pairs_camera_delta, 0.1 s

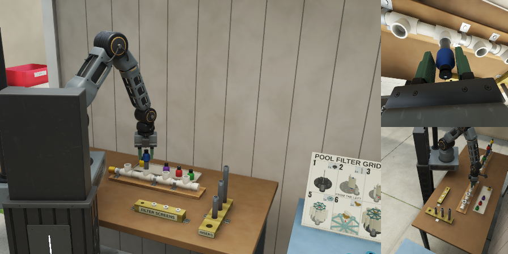R -195 126 1630, -3 95 32, 99 -1 10, 38. Base. Camera 774, 3 -95 -31

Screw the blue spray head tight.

position x=+0 y=+0 z=+0 rotation rx=+0.8 ry=-27.5 rz=-9.2 | base forward=+0 left=+0 turn_left=+0.0
